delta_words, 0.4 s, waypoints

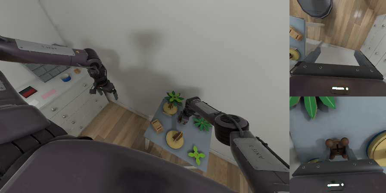R 330 807 345, 1 100 0, -36 0 -93, 47. L -246 527 401, 0 100 0, -95 0 32, 110. Base. Camera 844, 0 80 60, 100 0 0

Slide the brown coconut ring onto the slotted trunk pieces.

R left 10 up 141 near 19 cw 2 close 10 L right 1 up 1 near 1 tipaway 0 B500500500
